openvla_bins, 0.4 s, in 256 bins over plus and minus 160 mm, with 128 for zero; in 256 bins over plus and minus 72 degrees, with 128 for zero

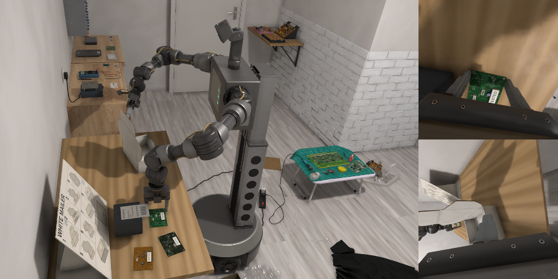R -463 -126 1994, -22 92 -31, -34 23 91, 0. L -235 312 1580, -8 84 53, 97 -5 23, 74. Base. Camera 1139, 8 -84 -53

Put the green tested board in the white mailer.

128 128 128 128 128 128 0 140 111 121 128 128 128 158 128 128 128
